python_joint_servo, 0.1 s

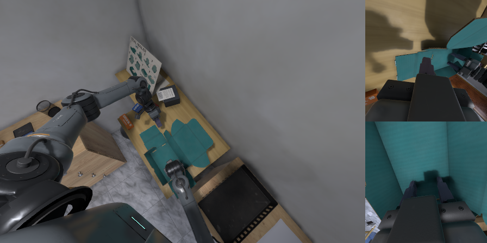R joints 0 -3 -60 74 -1 -67 -9, 239 127 17, 6 16 -99, 94 -34 0, 54. L joints 34 45 -54 55 -76 6 64, 391 335 88, -20 -51 -83, -29 -78 55, 0. Torso joints 633. Base. Head 35 68. Camera 207 32 941, 31 21 -93, 57 -82 0
right.servo_j([0.003, -0.044, -1.043, 1.293, -0.026, -1.166, -0.153])
right.gripper.move(0.054)
left.servo_j([0.596, 0.781, -0.939, 0.963, -1.333, 0.101, 1.115])
left.gripper.move(0.000)
torso.move(0.633)
base.move(0.000, 0.000, 0.000)
head.move(0.608, 1.185)

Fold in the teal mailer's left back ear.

right.servo_j([0.003, -0.045, -1.043, 1.273, -0.027, -1.142, -0.154])
left.servo_j([0.681, 0.719, -1.036, 0.820, -1.328, 0.167, 1.074])
head.move(0.606, 1.185)
